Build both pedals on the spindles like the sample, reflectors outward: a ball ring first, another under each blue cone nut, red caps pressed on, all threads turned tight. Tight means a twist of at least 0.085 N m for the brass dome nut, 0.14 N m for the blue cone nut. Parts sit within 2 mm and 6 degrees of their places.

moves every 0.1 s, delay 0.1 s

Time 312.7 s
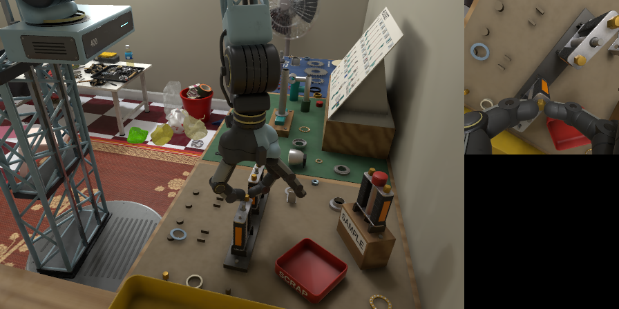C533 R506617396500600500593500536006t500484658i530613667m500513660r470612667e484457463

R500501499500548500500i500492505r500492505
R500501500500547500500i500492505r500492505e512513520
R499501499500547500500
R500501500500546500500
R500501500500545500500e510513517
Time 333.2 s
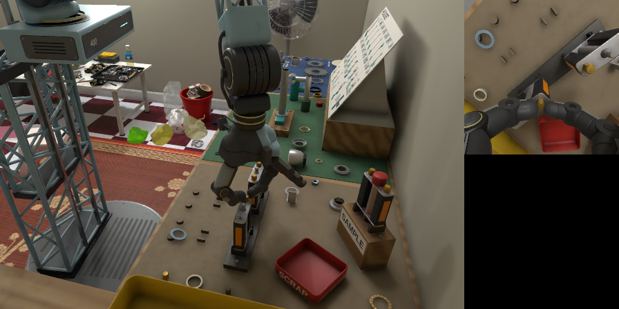C533 R506618396500600501589500545006t500484658i530621660m500513660r470621660e479454455

R500501500500552500500i500492506r500492506
R500501500500550500500t500505498i500492506m500493497r500492506e515512523
R500501499500549500500i500492505r500493505
R500501499500548500500i500492505r500492505
R499501499500547500500t500505497i500492505m500492496r500492505e513513521
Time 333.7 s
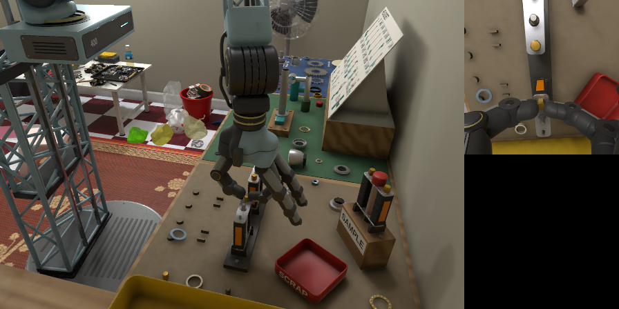C533 R506618396500600500593500463005t500484658i530610668m500513660r470612667e487460466

R499502500500547500500i500492505r500493504
R500502501500546500500i500492505r500494503
R499502500500545500500i500494503r500495503
R499501499500541500500t500504498i500497501m500494497e509513516
R500501500500512500500t500501499i500501499m500498499r500501500
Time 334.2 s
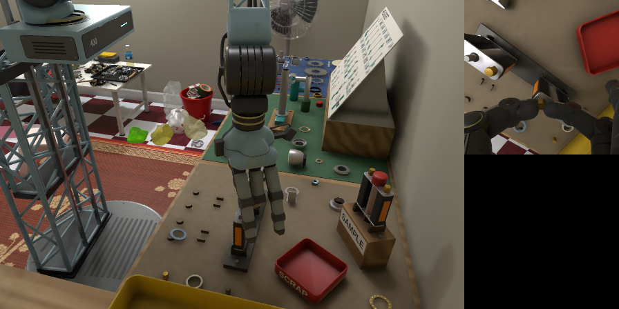C533 R506617395501600500525500403005t500484658i530598675m500513660r470601674e493467475

R500502500500477501500t500499500i500504498m500501500r500503498
R499502499500458500500
R500502500500453500500t500499500e490486485
R501501501500453500500t500498500m500502500
R500501501500453500500t500497500m500503500
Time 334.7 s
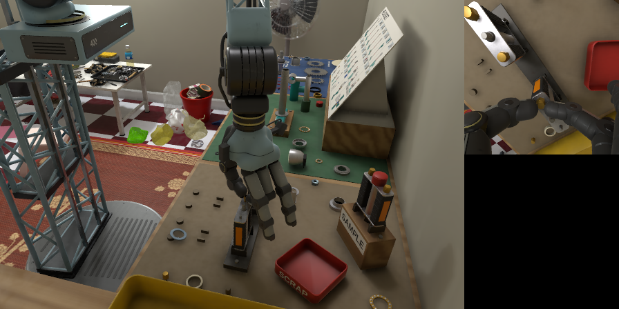C533 R506618395500600500568500427007t500483658i530601673m500514660r470604672e491465472

R500500500500452500500m500503500e487485483
R500500500500452500500t500499500
R501501501500451500500i500511494r500509494
R500501500500450500500t500502500i500523483m500499500r500521485e485487480
R499501500500449500500t500505500m500496500
